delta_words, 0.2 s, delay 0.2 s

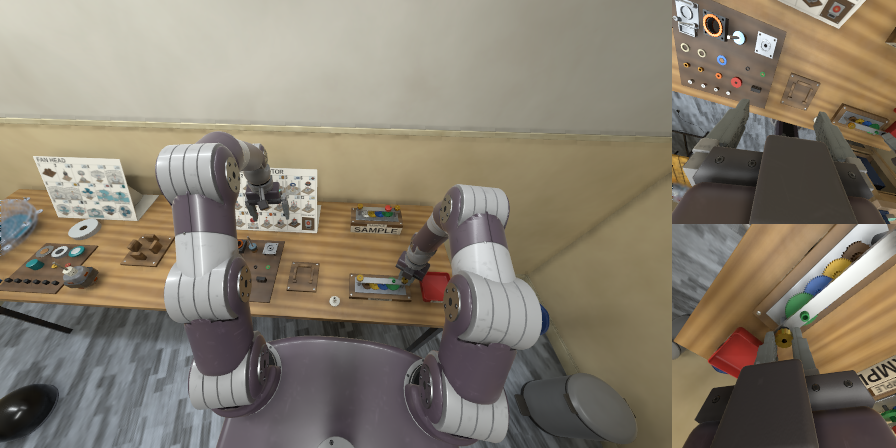R 258 764 378, 0 100 1, -81 0 58, 24. L -216 556 504, 0 100 0, 100 0 9, 94. Base. Camera 861, 0 77 64, 100 0 0

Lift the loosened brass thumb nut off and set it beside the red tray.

R right 0 ccw 11 close 24 L right 0 B500500500
